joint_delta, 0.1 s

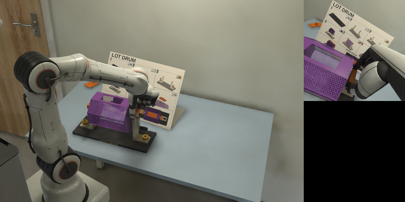R joints 13 -8 130 32 39 -62, 524 13 171, -4 17 -98, 98 20 0, 28, tips 20 33 176, 21 99 178, 9 64 89, -14 61 80, -31 59 72. Torso joints 414. Base. Camera -487 -734 1116, 68 45 -58, 56 -83 1

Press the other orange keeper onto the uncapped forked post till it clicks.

R500503506511492491485t501515497i501485497m500500500r500500499l501500500 B500500500
